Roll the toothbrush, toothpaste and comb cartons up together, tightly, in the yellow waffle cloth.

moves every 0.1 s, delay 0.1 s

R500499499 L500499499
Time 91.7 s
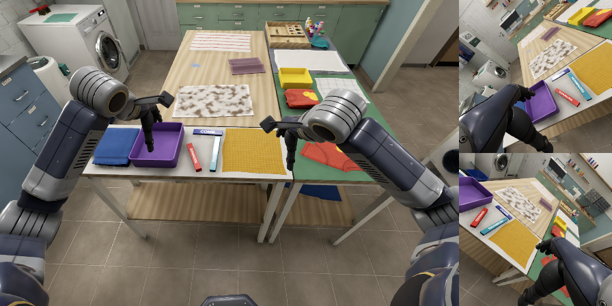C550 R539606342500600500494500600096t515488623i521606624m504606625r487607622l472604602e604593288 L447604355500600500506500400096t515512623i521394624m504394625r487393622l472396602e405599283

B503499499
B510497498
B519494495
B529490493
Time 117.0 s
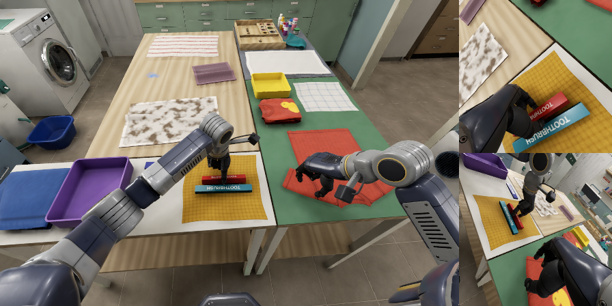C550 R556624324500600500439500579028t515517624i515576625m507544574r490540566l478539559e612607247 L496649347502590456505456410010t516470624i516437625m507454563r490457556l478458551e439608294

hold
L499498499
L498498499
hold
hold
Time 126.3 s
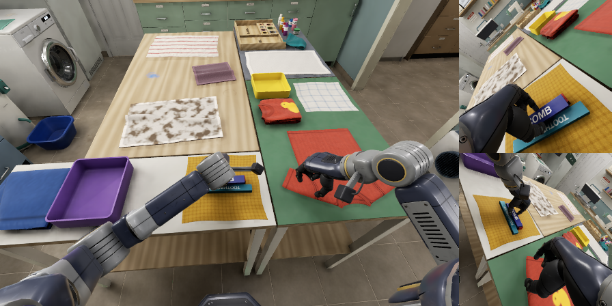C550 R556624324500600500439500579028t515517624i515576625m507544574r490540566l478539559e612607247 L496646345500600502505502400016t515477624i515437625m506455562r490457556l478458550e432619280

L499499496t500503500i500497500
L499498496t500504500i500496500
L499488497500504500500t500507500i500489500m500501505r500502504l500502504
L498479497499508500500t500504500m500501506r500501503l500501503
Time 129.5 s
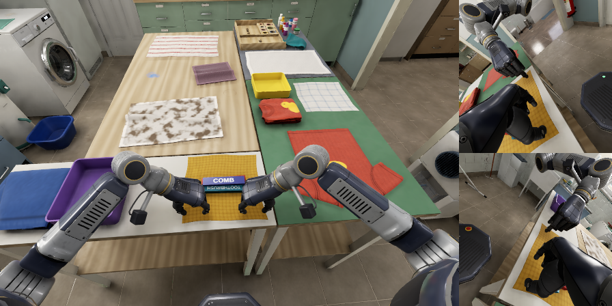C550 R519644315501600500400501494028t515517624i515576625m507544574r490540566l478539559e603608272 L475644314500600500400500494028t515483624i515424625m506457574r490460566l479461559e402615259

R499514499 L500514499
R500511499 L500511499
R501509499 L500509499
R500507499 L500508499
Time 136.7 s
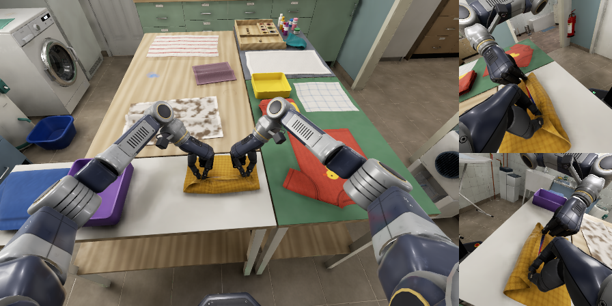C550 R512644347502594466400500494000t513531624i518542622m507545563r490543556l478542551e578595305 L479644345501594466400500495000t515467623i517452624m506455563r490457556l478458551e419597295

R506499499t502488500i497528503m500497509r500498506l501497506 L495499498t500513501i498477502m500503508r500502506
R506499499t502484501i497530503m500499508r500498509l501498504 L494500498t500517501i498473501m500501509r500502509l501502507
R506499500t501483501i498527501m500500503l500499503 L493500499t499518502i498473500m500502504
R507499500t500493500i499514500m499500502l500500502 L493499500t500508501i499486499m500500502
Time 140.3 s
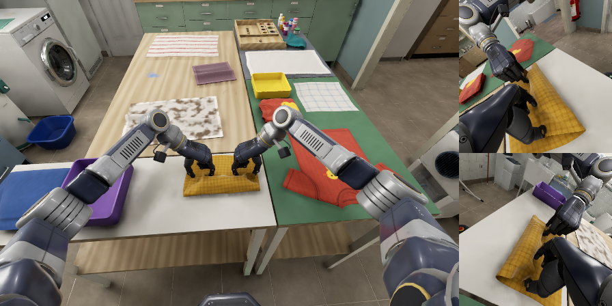C550 R515649351501599487400500494028t515517624i515577625m506543574r490540566l479539559e585598300 L477649350501599487400500495028t515483624i515424625m506456574r490460566l479461560e415601290

R500495517503500500500 L496496517503500500500
R502494524505500500500 L494494524505500500500
R503493527505500500500 L493492528505500501500
R503492528505500500500 L493492528505500501500
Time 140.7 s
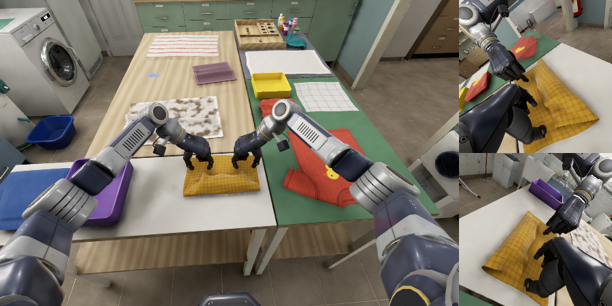C550 R515647360500600492400500494028t515517624i515577625m506543574r490540566l479539559e581595303 L475647358501600492400500495028t515483624i515424625m506456574r490460566l479461560e417598293

R503492528506500500500e487485513 L493492527506500500500e511483515
R502492525506500500500e487485512 L494493525506500500500e511484513
R501494514 L496495515
R500498504
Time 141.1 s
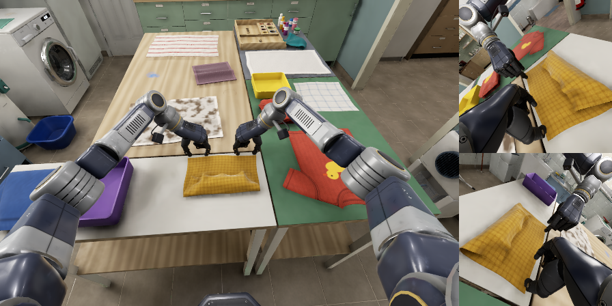C550 R516644372500600499400500494028t515517624i515577625m506543574r490540566l479539559e576589308 L472644370500600499400500495028t515483624i515424625m506456574r490460566l479461560e422591299

hold
hold
hold
hold
R500506498 L500506497500500501500
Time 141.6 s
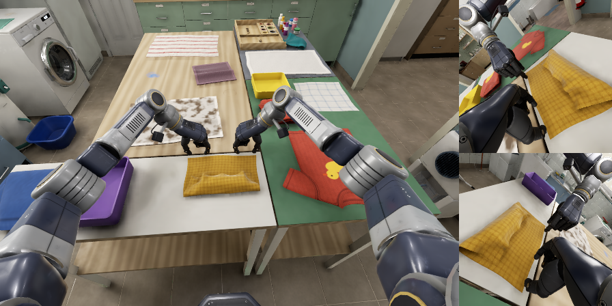C550 R516644373500600500400500494028t515517624i515577625m506543574r490540566l479539559e575589309 L472644371500600500400500495028t515483624i515424625m506456574r490460566l479461560e422591300

R500512498501500499500 L500512496500500502500
R500513498 L500513496
R500510498500500499500 L500510498
R500509498 L500509498
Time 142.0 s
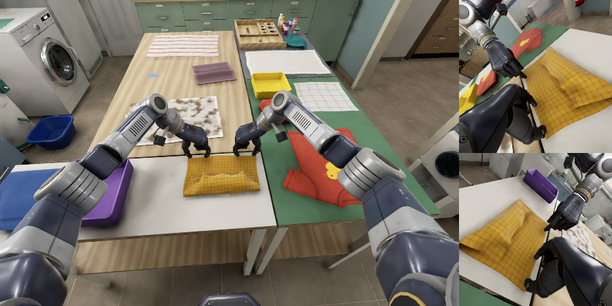C550 R516649373501600500400501494028t515517624i515577625m506543574r490540566l479539559e574590308 L472649370498600500400498495028t515483624i515424625m506456574r490460566l479461560e423592299

R499508498 L500508498
hold
R501503499 L500502499
hold
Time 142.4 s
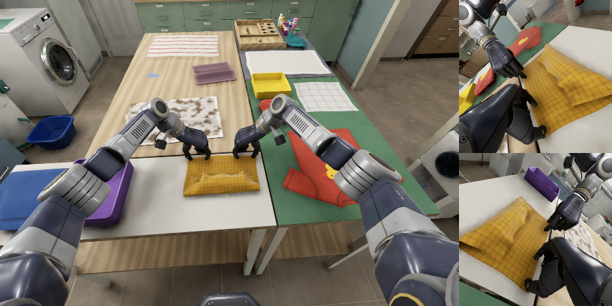C550 R515651373501600500400501494028t515517624i515576625m506543574r490540566l479539559e573591309 L472651370499600500400499495028t515483624i515424625m506456574r490460566l479461560e424593300

Li500499501
Rt500504500i500497500 Lt500496500i500503501
R500502499i500496500 L500502499t500495500i500504500
R499503499t500504500 L501503499i500505500
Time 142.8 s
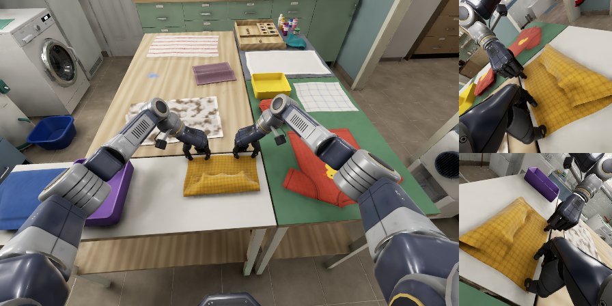C550 R515651373501600500400501494026t515518624i515575625m506543574r490540566l479539559e572591309 L472651371499600500400499495026t515481624i515425626m506456574r490460566l479461560e424593300

R499503499t500504500i500496500 L501503499t500496500i500506500
R499503499i500496500 L501503499t500496500
R499503499t500504500 L501503499t500496500i500505500
R498502499t500504500i500496500 L501503499t500496500i500506500
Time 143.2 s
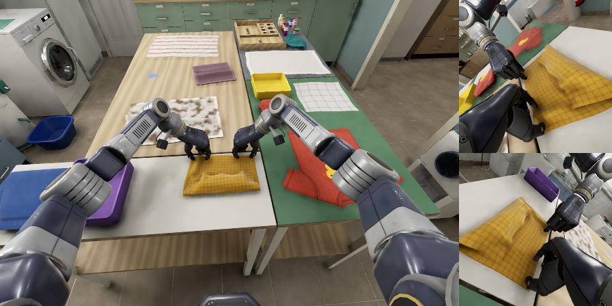C550 R514651373501600500400501494021t515521624i515572625m506543574r490540566l479539559e572591309 L473651371499600500400499495019t515477624i515430626m506456574r490460566l479461560e425593300

R498502499t500504500 L501503499t500496500i500506500
R498503499t500504500i500497500 L501503499t500495500i500506500
R498503499t500505500i500497500 L500503499t500495500i500506500
R498503498i500497500 L500503499t500495500i501507500
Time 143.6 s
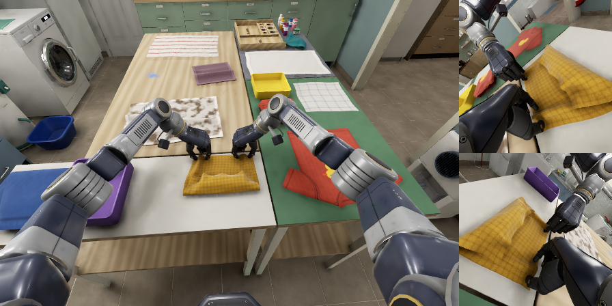C550 R514651373501600500400501494018t515523625i516569625m506543574r490540566l479539559e571591310 L474651371499600500400499495012t515472625i515434626m506456574r490460566l479461560e425593301

R498503498t500506500 L500504499t500495500i501507500
R497503498t500506500i500497501 L500504499t500495500i501508499
Rt500502499i500497500 L500504499t500495500i501509499
R497503498t500502499i500496500 L500504499t500495500i501509499
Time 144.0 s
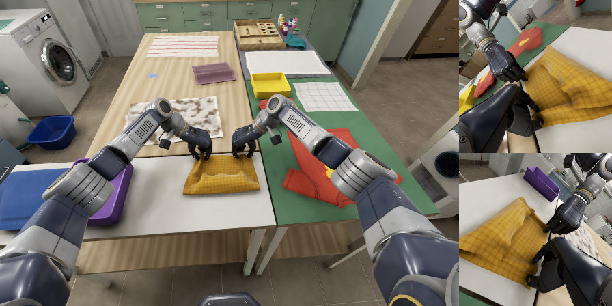C550 R513651373502600500400502494014t515526625i516566625m506543574r490540566l479539559e570591310 L475651371499600500400499495004t515466625i516440626m506456574r490460566l479461560e425593301

R497503499i500495500 L499504499t500495500i501508499
R497503498 L499504499t499495500i500502499
R498503498i500496500 L499504499t499495500
R498503498i500496500 L499504499t500494500i500501499
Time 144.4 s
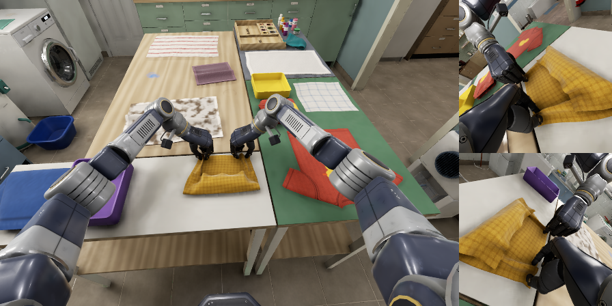C550 R511651373501600500400501494011t515526624i516560625m506543574r490540566l479539559e570591310 L476651371499600500400499495000t515461625i516444626m506456574r490460566l479461560e426593301

R498503499i500496500 L500503499t500493499
R498503499i500496500 L501504499t500494499
R499503498t500501500i500496500 L502504499t501488495i502512496m500500499r500500499l500500499
R499502498i500496500 L503504499t502478490i504522491m500500497r500500497l500500497
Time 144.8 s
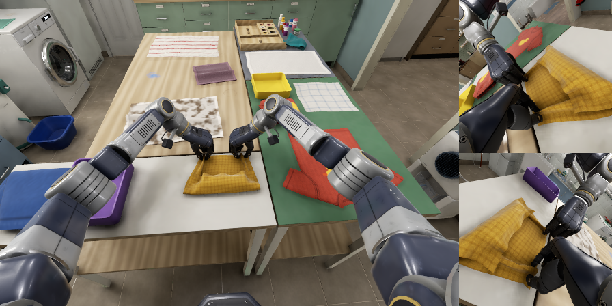C550 R511651373502600500400502494009t515525624i516555625m506543574r490540566l479539559e569591310 L477651371498600500400498495000t515459626i516443626m506456574r490460566l479461560e427593301

Ri500496500 Lt504470485i506530485l501500497
Ri500496500 Lm500500497r500500497
Ri501495499 L501503498i505528486m500500497r500500497l501499497
Rt500504500i500498500 Lm500500497
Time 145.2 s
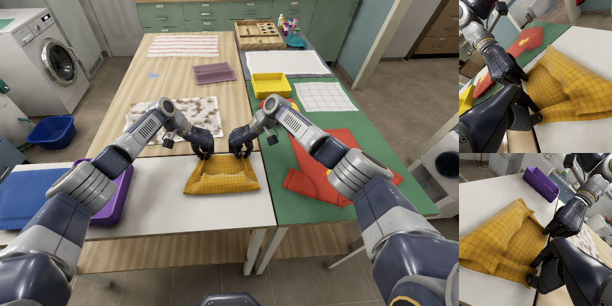C550 R510651373502600500400502494007t515525625i517551626m506543574r490540566l479539559e569591310 L477651371498600500400498495000t516459625i516445625m506456571r490460563l479461557e427593301

Rt501515497i502489496m500500499r500500499l500500499 Lm500500497r500500497
Rt503526493i504480491m501500497r500500497l501500497 Lm500500497r500500497l500500498
R499501499t504533488i506474485 L502501498m500500497l500500498
R499498498i505476486m500500497r500500497 L501499497m500500497r500499497l500500498
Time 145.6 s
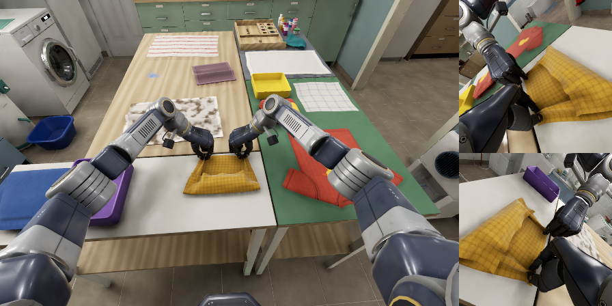C550 R510651373502600500400502494000t514531624i518545623m506543572r490540564l479539558e569591310 L477651371498600500400498495000t516459625i517445626m506456567r491460559l479460554e427593301

R499495496m500500497r500500497l501500498 L501496496m500500497l500499498
R500491494501500501500t504530488i505475485m500500497l501500498 L500492494502500500500m500500497
R500487492504500501500m500500497r500500497l500500498 L500487492504500500500m500499498r499499499
R501485489507500501500m500500497r500500497l500500498e522502492 L500485489507500499500l500499499e480504489
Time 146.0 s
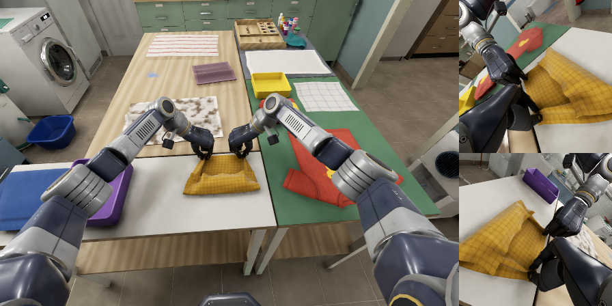C550 R510649371501600501400501494000t514532624i518545624m506543568r490540561l479539555e571592308 L477649369498600502400498495000t516459625i517445626m506456564r491459557l479459551e425594299

R501484488510500501500t504530488m500500497l500500498 L500484488510500499500r499498499
R501487490509500502500m500500497r500501497l500501498 L500487489509500499500
R500494494 L501493494
R500499498m500501498l500501499
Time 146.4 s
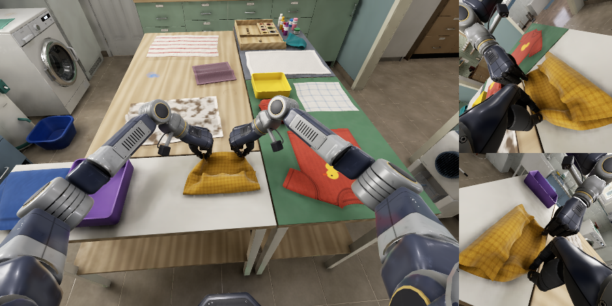C550 R510643368499599514400500494000t514533624i518546624m506543565r490540558l479540552e582594304 L478643366499599514400500495000t516459625i517445626m506455563r490458556l478458551e416597294

Rr500501499l500501499
Rm500501499
Rm500501499r499502499l500501499
hold
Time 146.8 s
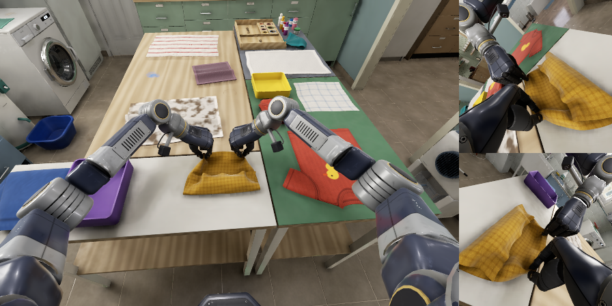C550 R510643368499599514400500494000t514533624i518546624m506544563r490541557l478541551e582594303 L478643366499599514400500495000t516459625i517445626m506455563r490457556l478458551e416597293

L500499498
L500499498
R500499499
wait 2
R501489489503500500500 L500490489503500500500
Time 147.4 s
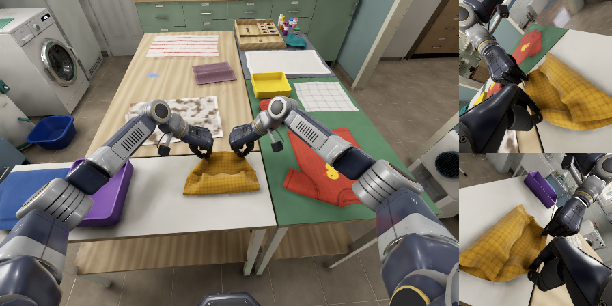C550 R510643368499599514400500494000t514533624i518546624m506545563r490542556l478542551e582594304 L478643366499599514400500495000t516459625i517445626m506455563r490457556l478458551e415597293

R501479479505500500500 L501480480505500500500
R501477473506500500500 L501477474506500501500
R501480472507500500500e520501486 L501480473506500501500
R501486472507500500500e519503484 L501486473507500500500
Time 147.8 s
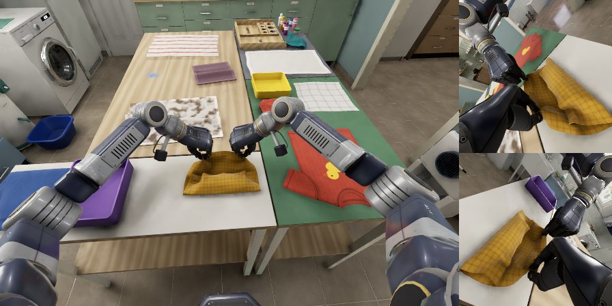C550 R511636361499598520400500494000t514533624i518546624m506545563r490542556l478542551e589595299 L478636359499598520400500495000t516459625i517445626m506455563r490457556l478458551e410599288

R502492472507500500500e517507482 L502492473508500500500
R502497472507500501500e515510480 L502497473508500500500
R501501472507500501500 L501501473507500501500
R501507475507500500500 L501506475506500501500e493512477
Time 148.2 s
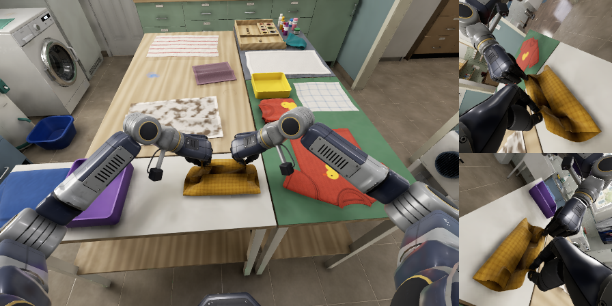C550 R511632350498595531400500494000t514533624i518546624m506545563r490542556l478542551e597598291 L479632348498595531400500494000t516459625i517445626m506455563r490457556l478458551e404604278

R501511478506500500500 L501510478506500500500e495513476
R501514482505500500500 L501514482505500500500
R500517486504500500500 L501516486504500500500
R500519490 L501517490
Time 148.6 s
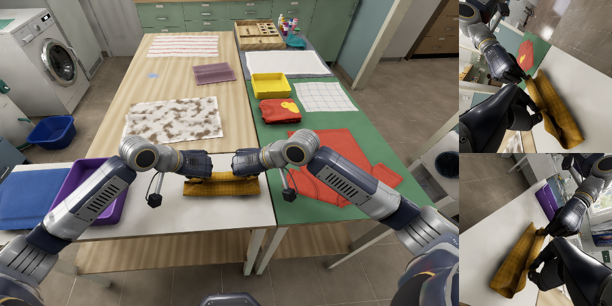C550 R512636341498592540400500495000t514533624i518546624m506545563r490542556l478542551e601604282 L479637339498592540400500494000t516459625i517445626m506455563r490457556l478458551e402610268

R500517494 L500517494
R500511497 L500511497
hold
hold
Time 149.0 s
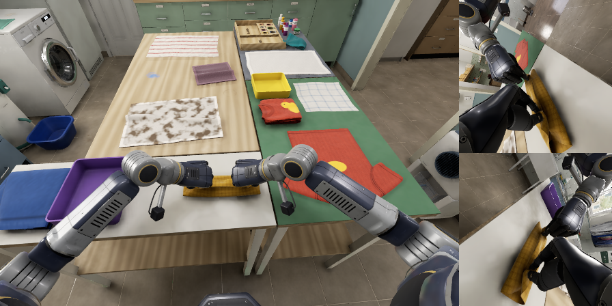C550 R512643338498591542400500495000t514533624i518546624m506545563r490542556l478542551e600608277 L479643337498591542400500494000t516459625i517445626m506455563r490457556l478458551e404614262

R501499499501500500500
hold
L500499498501500500500
hold
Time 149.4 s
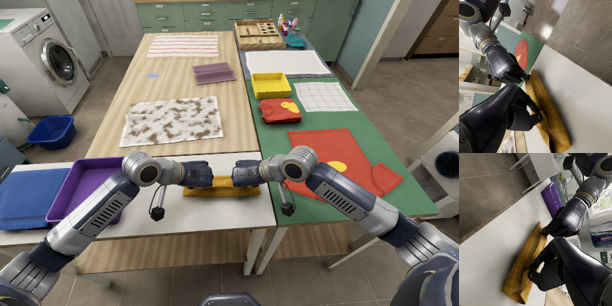C550 R512643338498591542400500495000t514533624i518546624m506545563r490542556l478542551e600608276 L479643337498591542400500494000t516459625i517445626m506455563r490457556l478458551e404614262

L500500499
hold
hold
L500500500
R500500500
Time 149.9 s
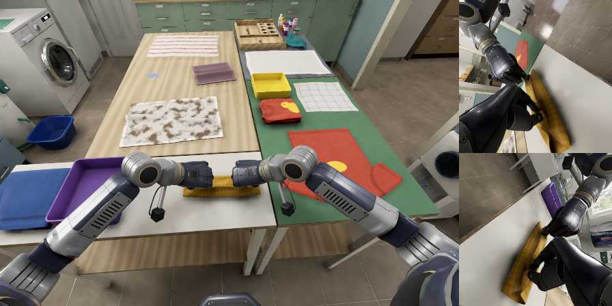C550 R512643338498591542400500495000t514533624i518546624m506545563r490542556l478542551e600608276 L479643337498591542400500494000t516459625i517445626m506455563r490457556l478458551e404614262

hold
hold
hold
R502500499t504526490i504478488m500500501l500500501 L498500499t502475488i504524488r500500501l500500501
R504500499t502510496i500499498m500499505r500499502l501499503 L496500499t500493496i501506496m500501505r500500503l500500503
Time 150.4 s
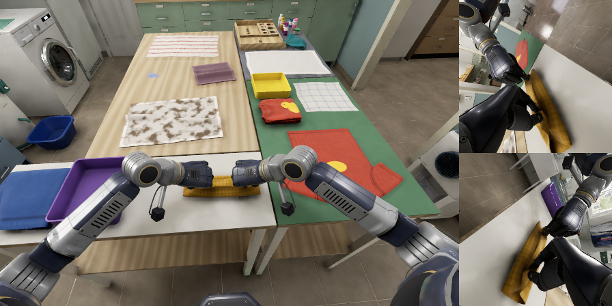C550 R512644338498591542400500495000t514533624i518546624m506545563r490542556l478542551e600608276 L479643337498591542400500494000t516459625i517445626m506455563r490457556l478458551e404614262

R505499499t501491500i497523503m500501507r500499505l501498507 L495500499t500516500i499486500m500503507r500502508l501502507
R506499499t501484501i497528502m500499509r500498509l500498505 L494499498t499524500i498479500m500501506r500501506l501502504
R507500499t501481501i498530500m500499507l500499503 L493499498t499527500i498477500r500501503l500501503
R507499498499500500500t500489501i499515499l500500502 L493499497t499514500i499488500m500500502r500500502l500500502
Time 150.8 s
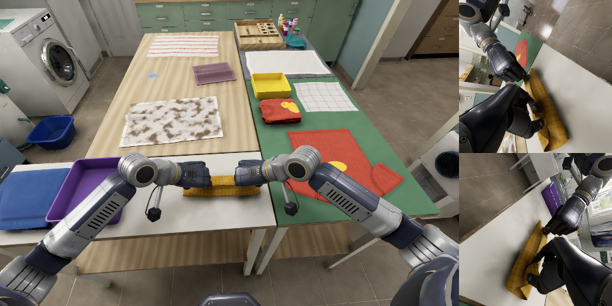C550 R514644338498591542400500495018t515524624i515568626m506544571r490540563l478539557e601608275 L477643337498591542400500494017t515475625i515430625m506457570r490459563l479460556e403614260

R506498495497500500500i500505499r500500502 L494498495497500500500t500504500i500497500m500500505r500500502
R505496493494500500500i500499500l501500502 L496495493493500500500m500500504
R503491493491500499500t500501500 L498491492491500500500r500500502l500500501
R501487495490500499500 L499488494490500500500
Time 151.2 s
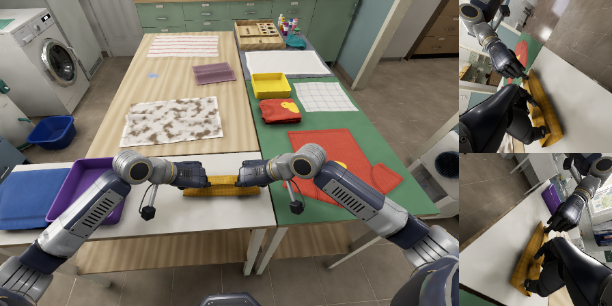C550 R517643336498593536400500495029t515516625i515577625m506543574r490540566l478539559e603607274 L475642334498593536400500494028t515483625i515423625m506457574r490459565l478460558e402613260

R498485501489500500500l500500501 L501486501489500500500r500501501
R497486505489500500500 L502486506489500499500l501501501
R498491504 L502490505
R499496501498500500500 L501496501498500500500
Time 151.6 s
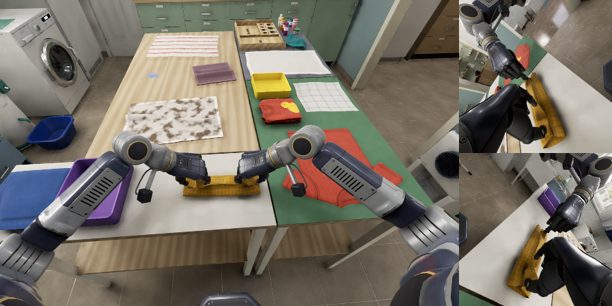C550 R516637337499598521400500494028t515517625i515576625m506543574r490540566l478539560e602602282 L475637335499598521400500494028t515483625i515423625m506457574r490460566l478461559e401608269

hold
hold
R496511487506500500500e503507488 L506511488506500500500e499509485
R491522477511500500500 L512522478511500501500
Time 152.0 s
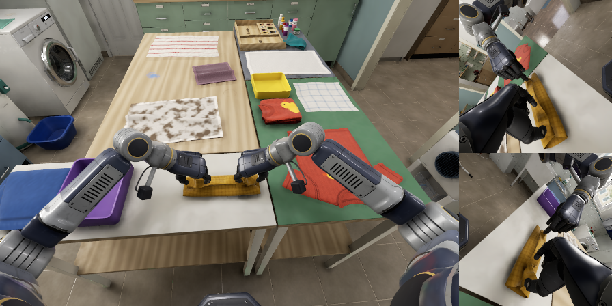C550 R516637336499598522400500495028t515517625i515576625m506543574r490540566l478539560e601601284 L475637334498598522400500494028t515483625i515423625m506457574r490460566l479461559e401607271

R491523477510500501500 L511524477510500500500
R495521485507500501500 L508521485507500500500
R497515499 L504515499
R499507510 L500507510
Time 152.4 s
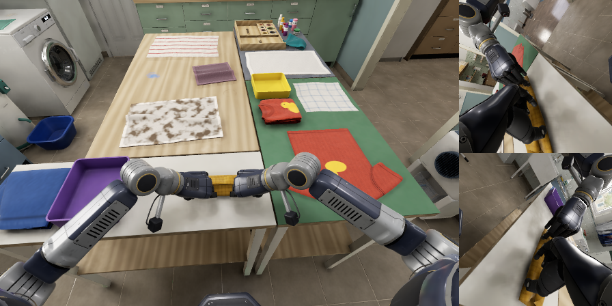C550 R513647330498594534400500495028t515517625i515576625m506543574r490540566l478539560e602609273 L480647328498594534400500494028t515483625i515423625m506457574r490460566l479461559e403615259

R500500514 L499501514
R499496513 L499497512
R499493509 L499493509
R500490506 L499490506
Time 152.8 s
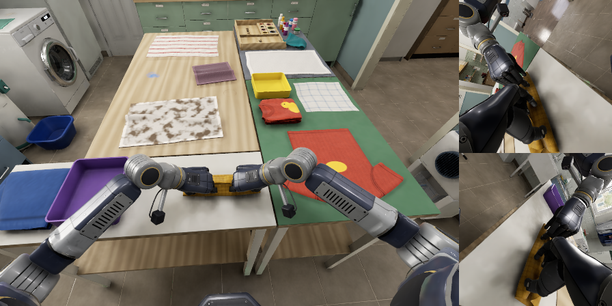C550 R513647335498594534400500495028t515517625i515576625m506543574r490540566l478539560e601608275 L479647333498594534400500494028t515483625i515423625m506457574r490460566l479461559e404615261

R502485502497500500500 L499485502497500500500
R504482499493500499500 L496482500493500500500
R507481502488500499500 L493481501488500499500
R507483504485500499500 L492483503486500499500
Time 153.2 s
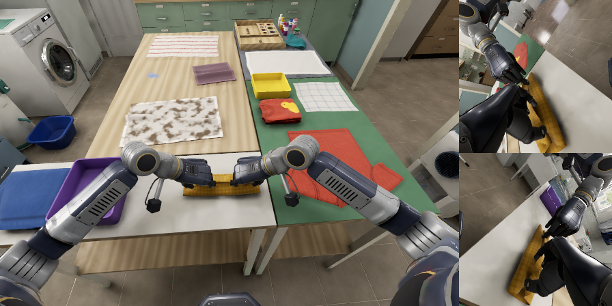C550 R514640336499596527400500494028t515517625i515576625m506543574r490540566l478539560e601605281 L478641334498596527400500494028t515483625i515423625m506457574r490460566l479461559e402611267

R504489503490500500500 L495489502490500499500
hold
hold
hold
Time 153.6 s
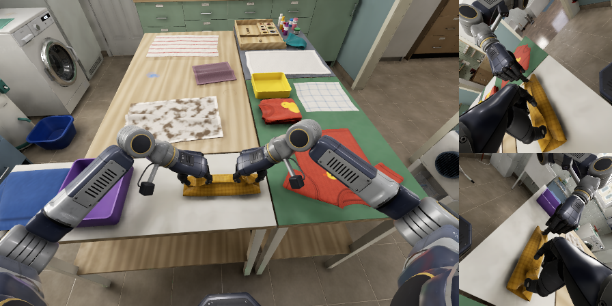C550 R515637337499599515400500494028t515517625i515576625m506543574r490540566l478539560e600600285 L476637334499599515400500494028t515483625i515423625m506457574r490460566l479461559e402606272

hold
R498500511500500501500e496495509 L501499512500500499500
R496500522 L503500523500500498500
R495503525500500502500 L504503526500501498500
